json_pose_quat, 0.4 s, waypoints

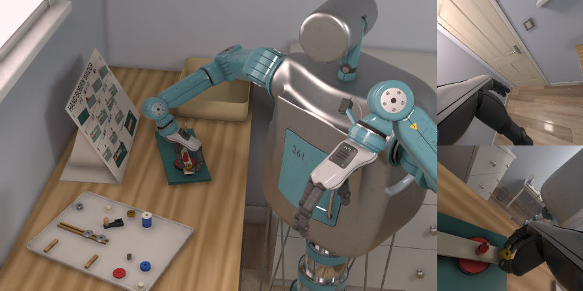R 129 -476 53, 0 0 -100, -59 81 0, 22, tips 15 28 124, 24 66 125, 6 65 126. L 426 266 504, 0 0 -100, -100 0 0, 96, tips 15 12 123, 21 -106 124, 4 -106 125. Base. Camera 1133 766 1188, -56 -62 -55, -76 65 5
{"right": {"position": [0.129, -0.476, 0.053], "rotation": [0.001, -0.310, 0.951, -0.001], "gripper": 0.022, "thumb": [0.015, 0.028, 0.124], "index": [0.024, 0.066, 0.125], "middle": [0.006, 0.065, 0.126]}, "left": {"position": [0.426, 0.266, 0.504], "rotation": [0.000, 0.707, -0.707, 0.000], "gripper": 0.096, "thumb": [0.015, 0.012, 0.123], "index": [0.021, -0.106, 0.124], "middle": [0.004, -0.106, 0.125]}, "base": [0.000, 0.000, 0.000]}

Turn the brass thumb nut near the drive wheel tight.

{"right": {"rotation": [0.001, -0.499, 0.867, 0.000], "gripper": 0.005, "thumb": [0.015, 0.034, 0.122], "index": [0.023, 0.062, 0.125], "middle": [0.006, 0.060, 0.124]}, "left": {"position": [0.426, 0.267, 0.504]}}
